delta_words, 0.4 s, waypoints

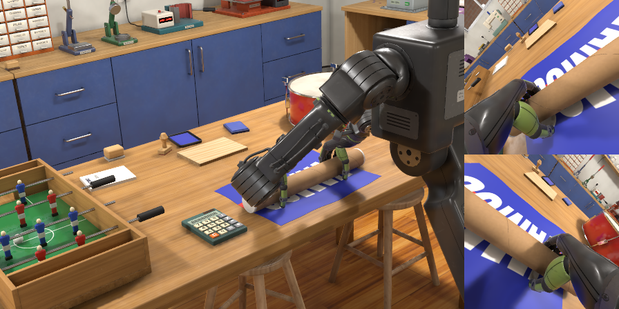R 259 835 1813, -2 100 1, -63 -2 77, 66, tips 15 6 125, 21 87 126, 4 88 126, -13 87 121, -27 89 109. L 60 835 1658, -3 100 2, 64 3 -77, 67, tips 15 -6 124, 21 -87 125, 4 -88 126, -13 -88 121, -27 -89 109. Base. Camera 851, -2 39 92, 100 6 0

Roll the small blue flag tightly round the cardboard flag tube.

R right 22 down 3 near 26 tipaway 0 close 1t500500500i500500500m500500500r500500500l500501500 L right 20 down 3 near 23 cw 1 close 1t501499500i500500500m500499500r500500500l500499500 B500500500
